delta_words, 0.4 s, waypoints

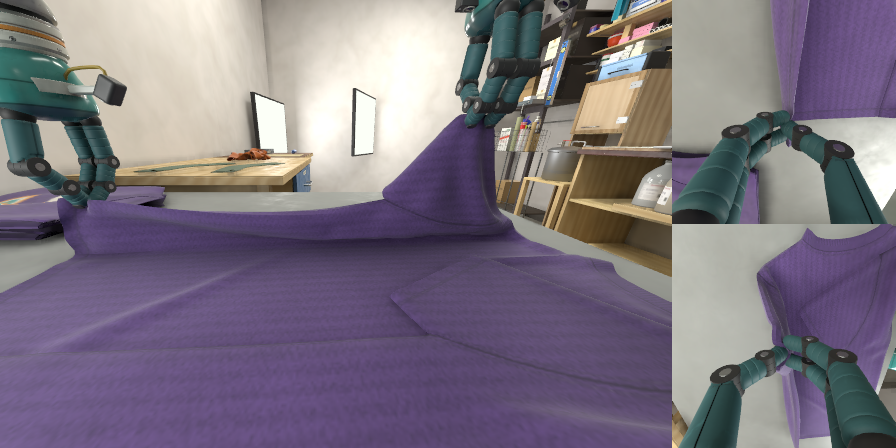R 173 -30 300, 0 100 0, 1 0 -100, 0, tips 0 -5 142, 12 7 144, -12 7 144. L -320 62 279, 0 100 0, 1 0 -100, 0, tips 0 5 145, 12 -2 147, -12 -3 146. Base. Head 0 20. Camera 149, 0 34 94, 100 0 0

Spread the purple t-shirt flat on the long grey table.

R near 5 tipaway 0t500522485i500480489m500480489 L near 3 tipaway 0t500469479i500527483m500524485 E500500
